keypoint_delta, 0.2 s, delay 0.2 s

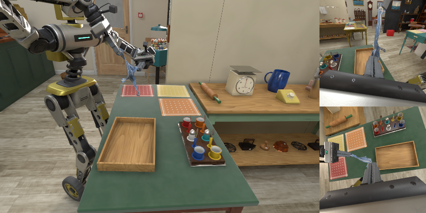R -182 138 781, 49 86 14, 10 11 -99, 2. L -100 263 939, -21 25 -94, -94 21 27, 2. Base. Camera 543, 2 46 89, 100 -4 0

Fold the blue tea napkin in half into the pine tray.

R498510488502496508503495517 L500485502505510501496513503 B500500500
